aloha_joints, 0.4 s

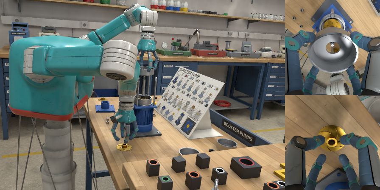R joints 97 49 -103 127 84 -63 -15, 336 -148 44, 0 0 -100, -37 93 0, 39, tips 0 -26 123, 26 0 124, 0 26 123, -26 0 123. L joints 126 43 -89 98 -55 83 101, 391 50 305, 0 -1 -100, 92 40 0, 78, tips 0 46 124, 45 0 123, 0 -45 123, -46 0 123. Torso joints 349. Base. Camera 442 -1094 498, -4 96 -27, 100 7 7
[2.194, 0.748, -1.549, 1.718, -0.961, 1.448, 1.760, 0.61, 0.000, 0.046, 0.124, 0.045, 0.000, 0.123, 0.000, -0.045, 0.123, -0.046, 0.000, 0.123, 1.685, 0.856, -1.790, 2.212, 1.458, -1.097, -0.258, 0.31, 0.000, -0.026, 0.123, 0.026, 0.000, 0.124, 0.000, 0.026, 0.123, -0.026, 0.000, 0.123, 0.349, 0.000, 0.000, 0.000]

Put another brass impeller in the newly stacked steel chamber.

[2.126, 0.726, -1.592, 1.799, -1.044, 1.345, 1.805, 0.50, 0.000, 0.038, 0.123, 0.026, -0.003, 0.120, 0.000, -0.026, 0.120, -0.026, -0.003, 0.120, 1.627, 0.819, -1.820, 2.174, 1.384, -1.074, -0.243, 0.10, 0.000, -0.012, 0.123, 0.012, 0.000, 0.124, 0.000, 0.013, 0.123, -0.012, 0.000, 0.124, 0.349, 0.000, 0.000, 0.001]
